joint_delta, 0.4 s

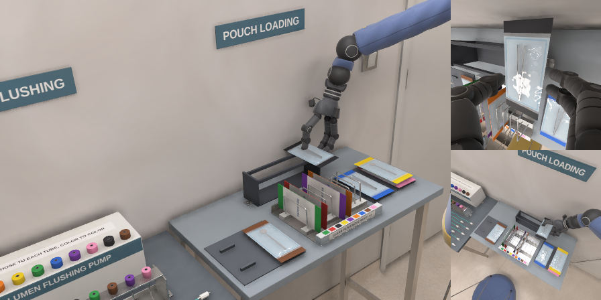R joints 96 66 -118 102 -47 13 -126, 725 -411 125, 12 41 -90, -27 -86 -43, 74, tips 0 -49 177, 15 48 178, -15 48 178. Torso joints 861. Base. Camera 21 936 859, 57 -69 -44, -79 -61 -6

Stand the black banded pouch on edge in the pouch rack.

R443558522474620609455487t500507500i500492500m500492500 B500500500
